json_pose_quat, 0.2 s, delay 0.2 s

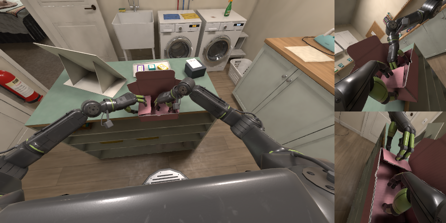R 482 -31 868, 1 0 -100, 39 92 0, 51, tips 14 14 125, 24 80 126, 6 80 125, -10 41 66, -21 40 59. L 467 96 923, 24 -42 -88, -42 77 -48, 46, tips 15 -16 124, 24 -77 125, 6 -77 125, -9 -40 66, -21 -39 59. Base. Head -6 55. Camera 90 -7 1403, 57 -6 -82, -11 -99 0
{"right": {"position": [0.482, -0.031, 0.868], "rotation": [0.004, 0.198, 0.980, 0.000], "gripper": 0.051, "thumb": [0.014, 0.014, 0.125], "index": [0.024, 0.080, 0.126], "middle": [0.006, 0.080, 0.125], "ring": [-0.010, 0.041, 0.066], "little": [-0.021, 0.040, 0.059]}, "left": {"position": [0.467, 0.096, 0.923], "rotation": [0.066, -0.238, 0.939, -0.239], "gripper": 0.046, "thumb": [0.015, -0.016, 0.124], "index": [0.024, -0.077, 0.125], "middle": [0.006, -0.077, 0.125], "ring": [-0.009, -0.040, 0.066], "little": [-0.021, -0.039, 0.059]}, "base": [0.000, 0.000, 0.000], "head": [-0.110, 0.959]}

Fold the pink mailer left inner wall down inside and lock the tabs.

{"right": {"position": [0.479, -0.032, 0.852], "rotation": [-0.002, 0.200, 0.980, -0.006], "gripper": 0.036, "thumb": [0.020, 0.020, 0.125], "index": [0.023, 0.081, 0.126], "middle": [0.006, 0.082, 0.126]}, "left": {"position": [0.477, 0.091, 0.914], "rotation": [0.023, -0.108, 0.975, -0.192], "thumb": [0.015, -0.017, 0.124], "index": [0.024, -0.077, 0.126], "ring": [-0.010, -0.040, 0.066], "little": [-0.021, -0.039, 0.060]}}
